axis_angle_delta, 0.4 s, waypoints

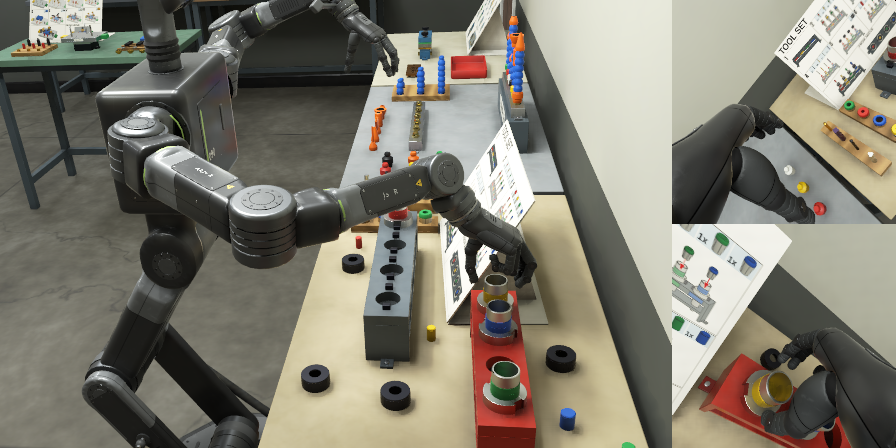R 612 -220 162, -1 -1 -100, 100 0 -1, 60, tips 15 10 124, 24 85 126, 6 85 125, -10 40 66, -21 39 59. L 331 449 342, 0 0 -100, -94 34 0, 96, tips 15 12 123, 21 -106 124, 4 -106 125, -13 -107 122, -28 -104 102. Base. Camera 531 -1297 832, -16 87 -46, 99 14 -7

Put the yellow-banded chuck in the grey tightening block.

right position: 0.1 -0.1 -2.4; rotation: 0.21 -0.97 -0.12 0.1; gripper: 4.7; thumb: 0.0 0.7 0.0; index: 0.0 -0.8 0.0; middle: 0.0 -0.8 0.0; ring: 0.0 0.0 0.0; little: 0.0 0.0 -0.1
left position: 0.0 0.0 0.0; rotation: 0.81 0.58 0.07 0.1
base: 0.0 0.0 0.0
